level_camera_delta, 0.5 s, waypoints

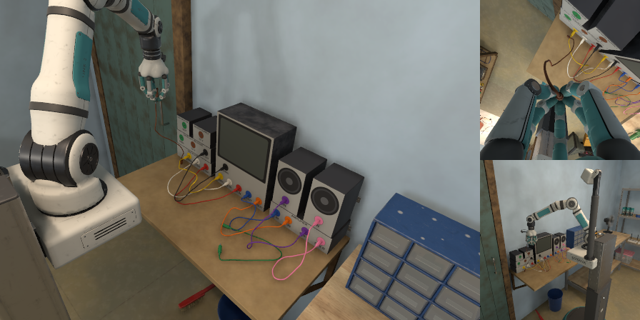R -284 468 1109, 1 100 3, 46 2 -89, 10, tips 0 -16 144, 14 -5 144, 7 8 145, -8 10 144, -10 -4 145. Base. Camera 853, 4 55 83, 100 -7 0

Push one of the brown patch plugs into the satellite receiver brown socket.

R385560409496480501490t504515490i474494483m475477471r507492495l529516472 B500500500
